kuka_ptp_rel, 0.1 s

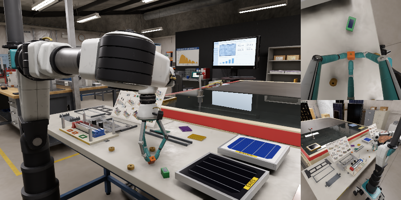R joints 89 84 -98 126 -99 85 80, 332 -345 28, -2 -7 -100, -80 60 -3, 19, tips 0 -18 200, 16 9 199, -11 6 198. Torso joints 379. Base. Camera -93 -925 374, 59 79 -18, 80 -60 -2

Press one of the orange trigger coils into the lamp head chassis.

PTP_REL {A1 1.51, A2 -2.36, A3 -1.95, A4 0.17, A5 -0.58, A6 1.94, A7 2.07}
GRIP(4.2)
SET_torso({t1 -1.1})
